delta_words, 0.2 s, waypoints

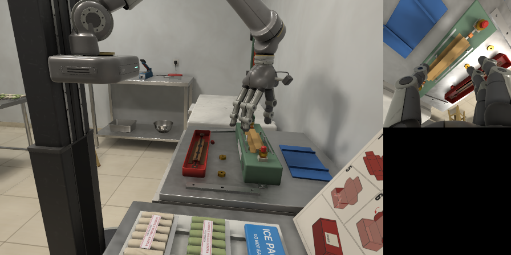R 227 216 767, 0 100 0, -83 0 -55, 94, tips 0 -57 184, 30 81 181, 0 61 185, -30 80 182. Base. Camera 366, 1 32 95, 100 -3 0

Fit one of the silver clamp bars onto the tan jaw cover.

R away 1 tipaway 0 open 58t500464492i500534484m500529493r500536482 B501500500
